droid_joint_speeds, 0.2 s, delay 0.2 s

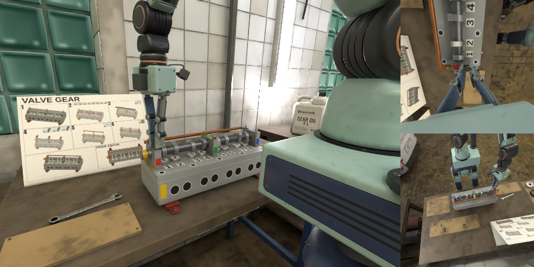R joints -55 26 -29 117 19 41 88, 397 217 1001, 0 0 -100, -96 -28 0, 12. Torso joints 438. Base. Camera -89 393 1159, 81 -52 -27, -53 -85 2

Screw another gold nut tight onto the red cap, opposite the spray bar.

[-0.39, 0.15, -0.51, 0.00, 0.39, 0.11, 1.24, 0.80, -0.001, 0.000, 0.000, 0.00]
